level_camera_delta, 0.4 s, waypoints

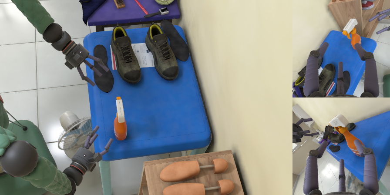R -92 1344 574, 48 5 88, 87 10 -48, 76. L -105 1244 783, 75 47 -47, -53 0 -85, 76. Camera 2207, 6 87 49, 100 -6 0

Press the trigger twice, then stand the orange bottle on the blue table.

R499501499500500500500 L500500500
